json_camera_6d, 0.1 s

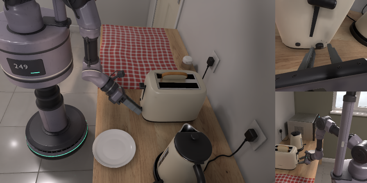R 0 81 946, 72 61 33, 15 34 -93, 38. Camera 764, 12 -70 -71
{"arm": {"position": [0.000, 0.081, 0.946], "rotation": [0.683, -0.715, -0.150, 0.147, 0.336, -0.930], "gripper": 0.038}}

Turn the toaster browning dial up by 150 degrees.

{"arm": {"position": [0.001, 0.081, 0.946], "rotation": [0.683, -0.715, -0.150, 0.147, 0.336, -0.930], "gripper": 0.000}}
